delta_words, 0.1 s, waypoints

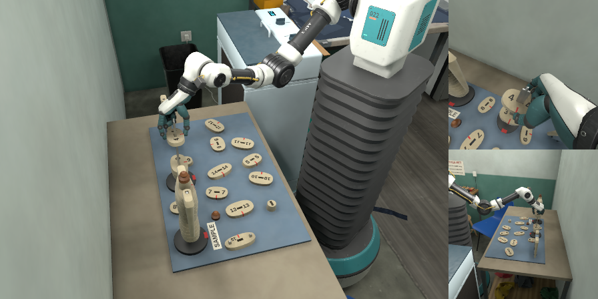R -156 751 883, 9 94 -33, -97 0 -26, 31, tips 15 15 124, 15 79 125, 6 45 63, -10 43 56, -22 42 51. Base. Camera 979, 0 68 73, 100 0 0

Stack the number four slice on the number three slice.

R down 73 tipaway 3 tipleft 1 close 15t501516497i502485498m500499501r500500500l501499501 B500500500
